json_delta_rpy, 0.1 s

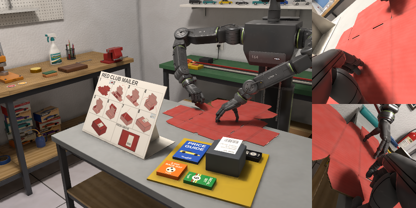R 395 -271 26, 10 21 -97, 41 88 23, 25, tips 15 13 90, 13 66 91, 5 36 62, -8 34 56, -18 32 50. L 486 -69 14, 2 -3 -100, -41 91 -3, 77, tips 12 7 103, 18 -89 104, 3 -77 105, -11 -90 102, -24 -88 86. Base. Camera 1831 447 645, -77 -53 -36, -56 83 -4

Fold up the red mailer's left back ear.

{"right": {"position": {"x": 1.1, "y": 1.5, "z": 3.7}, "rotation": {"roll": 0.9, "pitch": -0.4, "yaw": -0.2}, "grip": 0.25}, "left": {"grip": 1.00, "thumb": {"thumb_x": -0.5, "thumb_y": 0.9, "thumb_z": -0.7}, "middle": {"middle_x": 0.0, "middle_y": -2.2, "middle_z": -0.9}}}
